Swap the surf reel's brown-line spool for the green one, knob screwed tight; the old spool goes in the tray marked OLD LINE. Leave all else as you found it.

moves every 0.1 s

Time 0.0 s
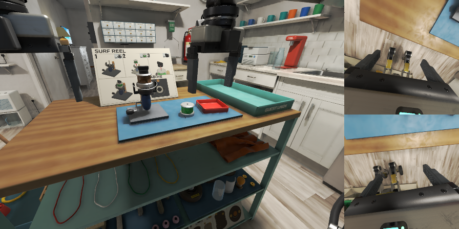C526 R524525334500600500587500549110e583488295 L442524304500600500587500550110e419482237 E470526

hold
R500499500 L500499500
R500495500e500495500 L500495500e500495500
R500490500e500489500 L500490500e500489500
R500485500e500484500 L500485500e500484500
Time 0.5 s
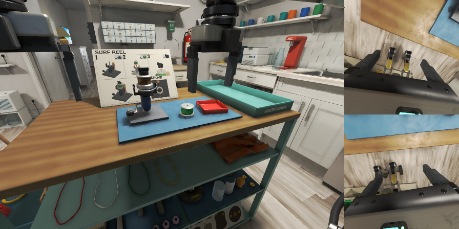C526 R524525334500600500587500549110e583488295 L442524304500600500587500550110e420482237 E470526

R500481500e500481500 L500481500e500481500
R500477500e499479500 L500477500e501479500
R500475500e499478499 L500474500e501479500
R500476500e499478499 L500476500e501479501
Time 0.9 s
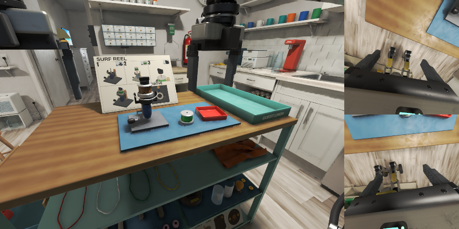C526 R524524334500600500587500549110e582488295 L442523304500600500587500550110e420482237 E470526

R500478500e500479500 L500479500e500479500
R500480500e500480500 L500480500e500479500
R500480500e500480500 L500479500e500480500
R500480500e500480500 L500480500e500480500
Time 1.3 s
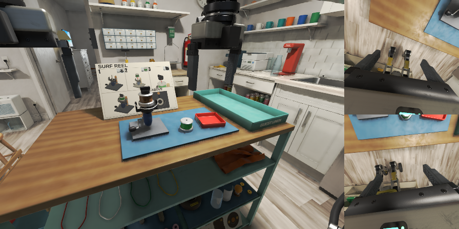C526 R524523334500600500587500549110e582488295 L442522304500600500587500550110e420482237 E470526

R500479500e500480500 L500480500e500480500
R500480500e500480500 L500481500e500480500
R500480500e500480500 L500480500e500480500
R500481500e500480500 L500480500e500480500
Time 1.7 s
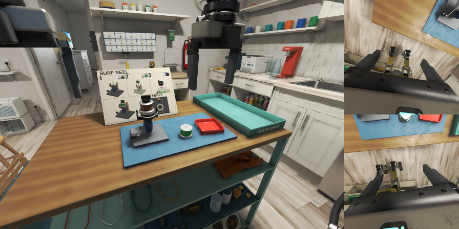C526 R524523334500600500587500549110e582488295 L442522304500600500587500550110e420482237 E470526

R500481500e500480500 L500481500e499480500
R500480500e500480500 L500480500e500480500
R500479500e500480500 L500479500e500480500
R500481500e500480500 L500481500e500480500
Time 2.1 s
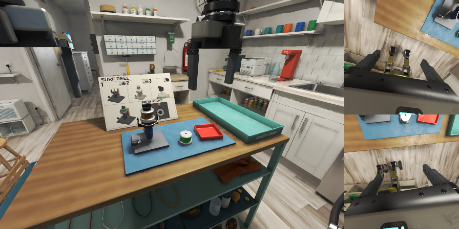C526 R524523334500600500587500549110e582488295 L442522304500600500587500550110e420482237 E470526

R500482500e500480500 L500482500e499480500
R500480500e500480500 L500480500e500480500
R500479500e500480500 L500479500e500480500
R500480500e500480500 L500480500e500480500
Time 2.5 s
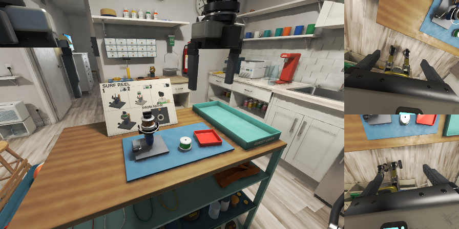C526 R524523334500600500587500549110e582488295 L442522304500600500587500550110e420482237 E470526

R500481500e500480500 L500481500e500480500
R500481500e500480500 L500481500e500480500
R500482500e501481501 L500482500e499480500
R500486500e502482501 L500486500e498480500
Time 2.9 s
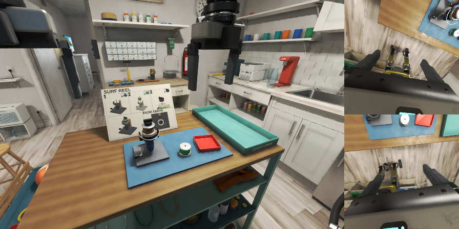C526 R524524334500600500587500549110e582488295 L442523304500600500587500550110e420482237 E470526

R500491500e502488501 L500491500e498487500
R500496500 L500496500e500495500
hold
hold
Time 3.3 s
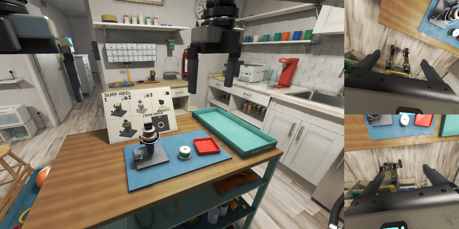C526 R524525334500600500587500549110e583489295 L442524304500600500587500550110e419482236 E470526

hold
hold
hold
B504500492
B513500478
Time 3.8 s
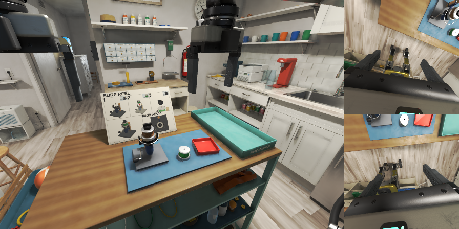C526 R524525334500600500587500549110e582489296 L442524304500600500587500550110e420482236 E470526

B523499462
R500501503 L500501503 B531498448
R501501502 L501501503 B536498438
B539498433
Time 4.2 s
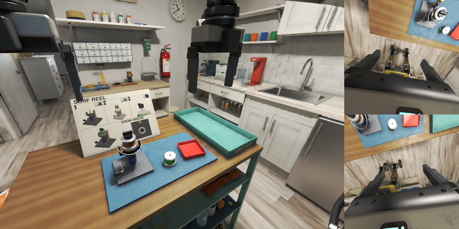C526 R525525334500600500587500549110e583489295 L442524304500600500587500550110e420482237 E470526

B539498432
B537498436
B532498444
B525498456
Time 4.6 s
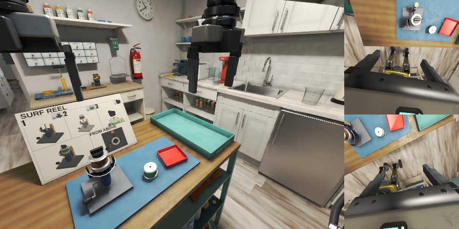C526 R525525334500600500587500549110e582489295 L443524304500600500587500550110e420482234 E470526

B516499471
L500499498 B507500487
R499499498 L499499497
hold
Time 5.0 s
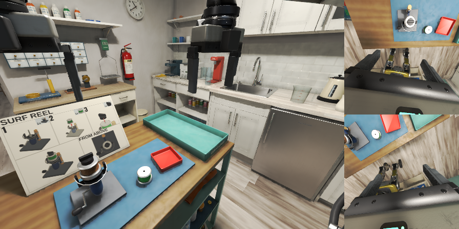C526 R524525334500600500587500549110e583489296 L442524304500600500587500550110e420482237 E470526

hold
hold
hold
hold
E501501
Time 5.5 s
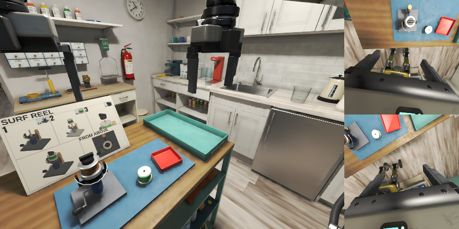C526 R524525334500600500587500549110e583489295 L442524304500600500587500550110e420482237 E470526

E516513
E543535
E570556
E583566
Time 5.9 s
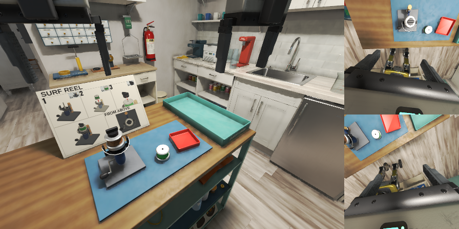C535 R545521328500600500595500532110e595485279 L458520314500600500595500532110e423479252 E481534

E573558
E546537
hold
hold
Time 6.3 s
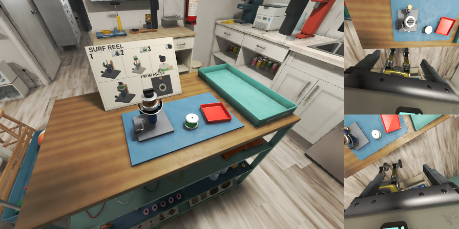C544 R564517318500600500599500512110e604481260 L477516322500600500599500512110e430475268 E493544

hold
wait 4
R501500500500501500500
R502498500501502501500
R503497499502504503500
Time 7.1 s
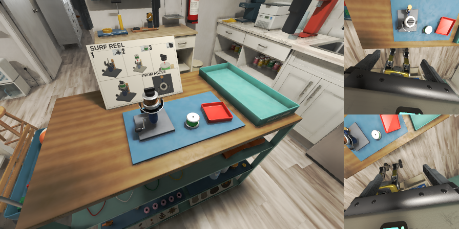C544 R565517318500600501599500510110e604481259 L477516322500600500599500512110e430475269 E493544

R505496499503505504500
R506495498504507505500e507502489
R507493498504509506500e508502486
R508491497504511508500e510505485
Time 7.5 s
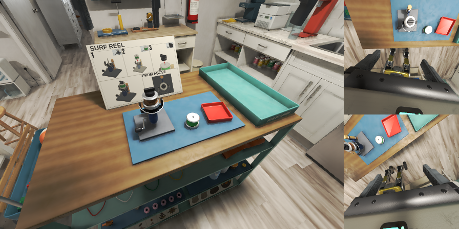C544 R568515317492600506600508500110e607482255 L477517322500600500599500512110e430475269 E493544

R509491498505512509500e512508484
R510491498506513510500e513510482
R510490497506513512500e514512481
R510489496506514514500e515515481
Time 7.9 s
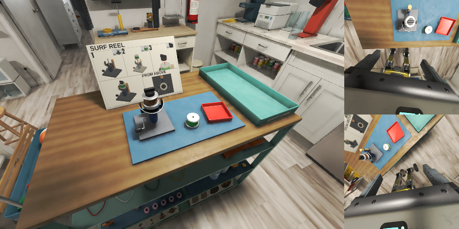C544 R572511316479596517595524482110e613487247 L477517322500600500599500512110e430475269 E493544

R509489496505515516500e515518482
R508489496505515517500e515520483
R507488497505514519500e515523484
R505487497504513521500e514525487
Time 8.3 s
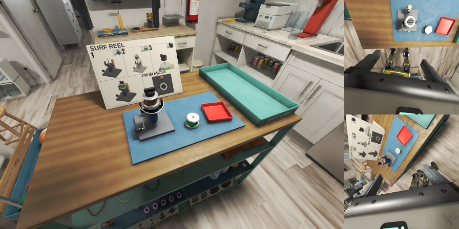C544 R575505314460586532580549466110e620496239 L477517322500600500599500512110e430475269 E493544

R503487497503512522500e513527490
R501487498502511522500e513529493
R498488498501509523500e512531497
R497490499499507523500e510531501
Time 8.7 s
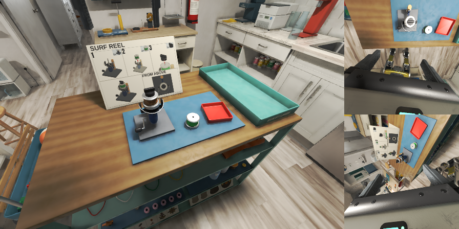C544 R576500313440568542552574456110e625508236 L477516322500600500599500512110e430475269 E493544

R496494500498504520500e508530507
R493501501497500516500e507532511
R490510502496496512500e505531517
R486518504496493507500e503528522
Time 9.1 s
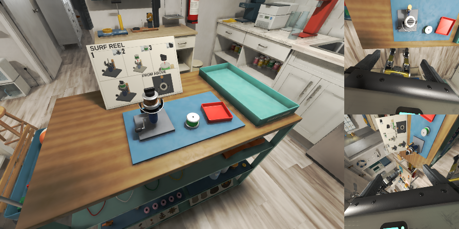C544 R573500313425552541531582452110e628522241 L477516322500600500599500512110e430475269 E493544

R481526505496490501500e499524527
R477532504496487496500e496521531
R474534503496484491500e494515534 Le500499499
R471533502498483488500e491510537
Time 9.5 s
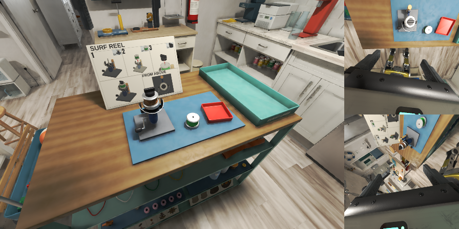C544 R564512315421556524542578454110e627531253 L477516322500600500599500512110e430475269 E493544

R466532500499481485500e488504539 Le501500500
R467529499500482484500e487498536 Le500500499
R472525496501483484500e486494532 Le500500499
R475522495502484483500e484491530
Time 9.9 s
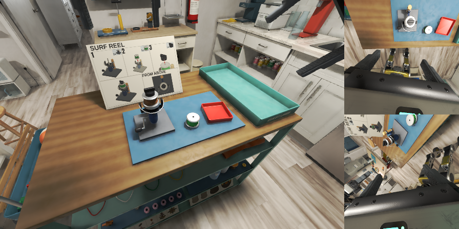C544 R552524315431572505567567467110e621531269 L477516322500600500599500512110e431474268 E493544

R478519495502485482500e484486527
R482517495503486482500e484484524
R486515496504487482500e484483521
R489513496504488482500e484481518
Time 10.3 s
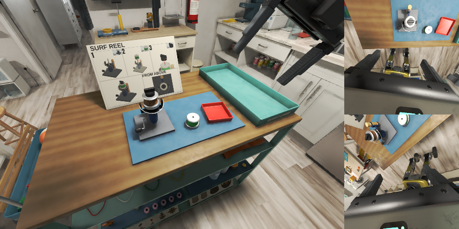C544 R542533313456589495589544489110e614524280 L477517322500600500599500512110e431474268 E493544

R492510497504490483500e485479514
R495508498504492484500e485480512
R498507498504493485500e486482510
R500505499503494486500e488482507
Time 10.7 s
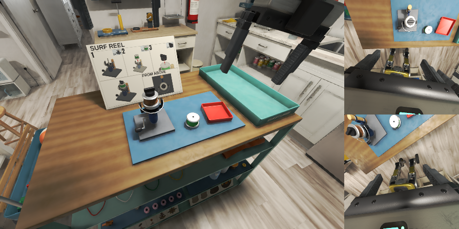C544 R539537311480598496598520504110e608516286 L477516322500600500599500512110e431474268 E493544

R500503500503495488500e490484505
R501502500503496490500
R501502500502496492500e493490503
R501501500502498494500
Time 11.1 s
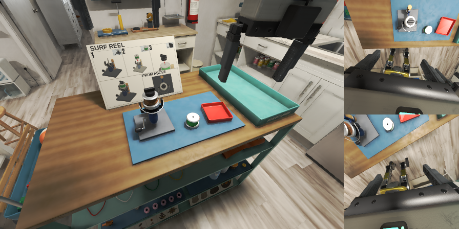C544 R540538311496600499599504511110e604510288 L477516322500600500599500512110e431474268 E493544

R501500500501499496500
hold
hold
L501507506500490500494
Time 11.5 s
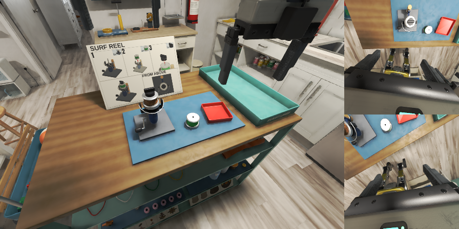C544 R540538311500600500599500512110e603509288 L477517322500600500599500512110e431474268 E493544

L502516512500479500482
L503525520500467500500
L503531525500458500487
L503535527500453500500
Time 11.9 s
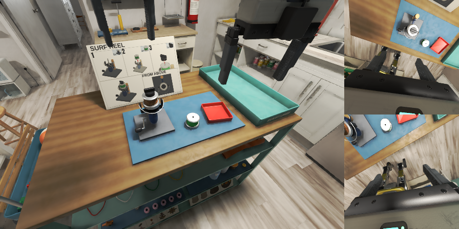C544 R540538311500600500599500512110e603509288 L478527330500600499583500555079e434477273 E493544

L503535527501452500488e512517519
L503534527501452500500e509523522
L503534528501453500489e508527523
L504533527501455500500e509527521
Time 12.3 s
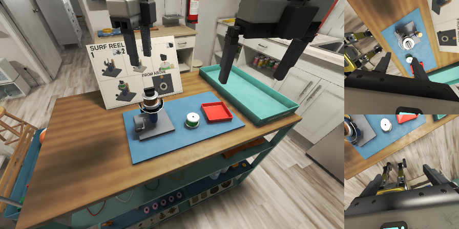C544 R540538311500600500599500512110e603509288 L480541342500600500526500597056e439487282 E493544

L504531523500459500495e510526518
L503530518500468500500
L501529513501477500500
L501526508501486500500
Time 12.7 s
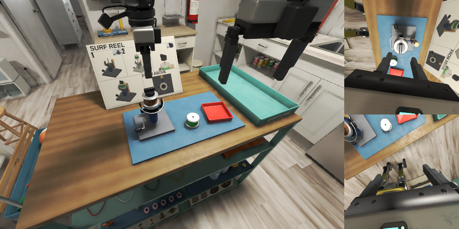C544 R540538311500600500599500512110e603509288 L481555350500600500477500597051e443496289 E493544

L500521504501493500500
L500512501
L500504500500500500500
hold
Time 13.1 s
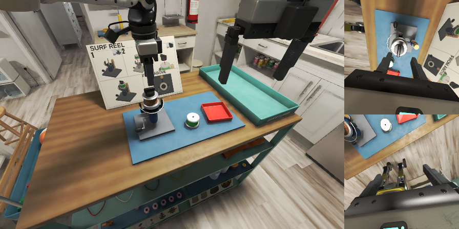C544 R540538311500600500599500512110e603509288 L481561351500600500471500596051e443499290 E493544

L500500500
hold
hold
L498508495500497500500
L497517491500494500500e485503501
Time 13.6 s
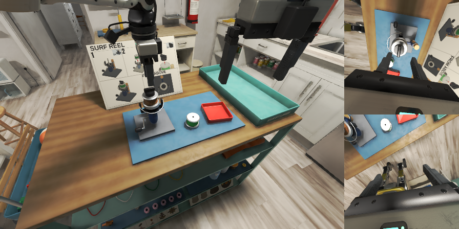C544 R540538311500600499599500512110e603509288 L481562350500600500469500595051e442499290 E493544

L498520492500495500500e485508503
L500518496e492509503
L501511499500499500500
hold
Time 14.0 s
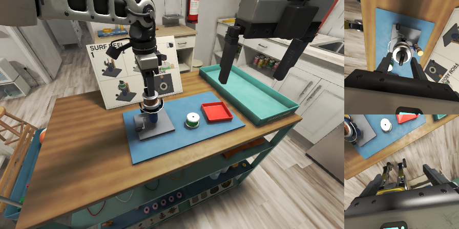C544 R540538311500600499599500512110e603509288 L480569348500600500465500594051e438501291 E493544

hold
L499500500500500500460
L500500500500500500460
L500500500500500500470
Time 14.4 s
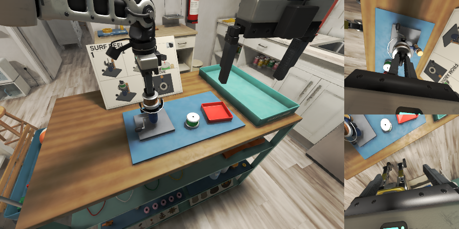C544 R540538311500600499599500512110e603509288 L480569348500600500464500593011e438501291 E493544

hold
L500500500500497499500
L500500500500482499500
L500500500500464500500
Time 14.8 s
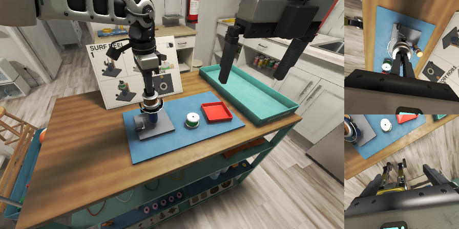C544 R540538311500600499599500512110e603509288 L480569348500600500454500589009e438501291 E493544

L500500500500452500500e501498499
L500500500500447500500
L500500500500445500500e499501500
L500500500500444500500
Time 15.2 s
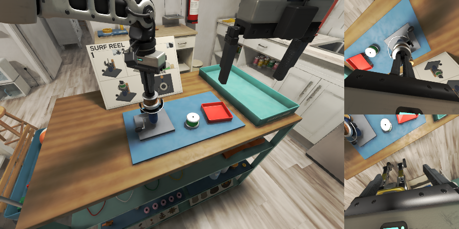C544 R540538311500600500599500512110e603509288 L480569348500600500405500532009e439501291 E493544

L500500500500444500500e498501500
R500500500 L500500500500445500500
L500500500500449500500e498501500
L499500500500456500500
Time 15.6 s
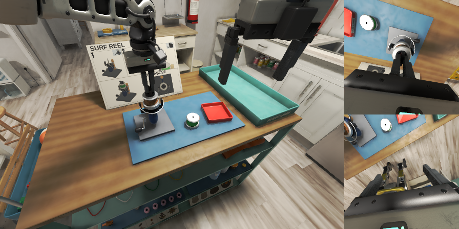C544 R540538311500600499599500512110e603509288 L480570348500600500411500454009e439501291 E493544

L499500500500474500500
L499500500500491500500
hold
hold
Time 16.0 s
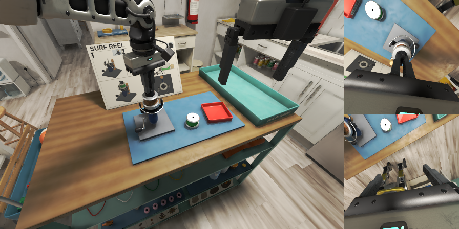C544 R540538311500600499599500512110e603509288 L480570348500600500424500435009e439501291 E493544

L499500500500500500540
L499500500500500500540
L500500500501500500527
hold
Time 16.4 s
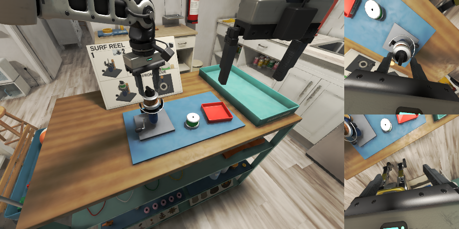C544 R540538311500600499599500512110e603509288 L480570348500600500425500434051e439501290 E493544

L494500501
L483500503
L474500498
L471500488499501500500e468496492
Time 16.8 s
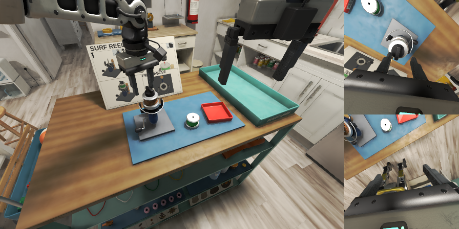C544 R540538311500600499599500512110e603509288 L474570348500600500425500434051e434500289 E493544

L481499479e469495490
L500499473
L517499477
L527500487
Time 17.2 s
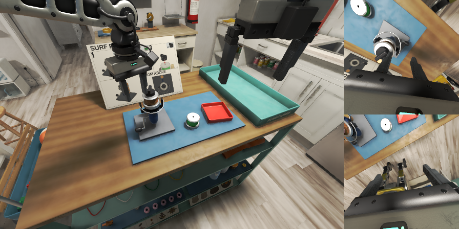C544 R540538311500600499599500512110e603509288 L472569339500600500424500435050e426496286 E493544

L526500502
L519501517
L506500526500501499500
L490500528
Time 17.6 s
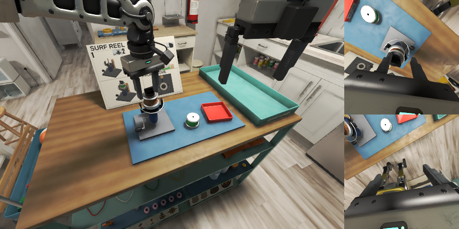C544 R540538311500600500599500512110e603509288 L480569344500600499424500435050e434500290 E493544

L477500519
L471500504
L477500489
L488500478500501501500
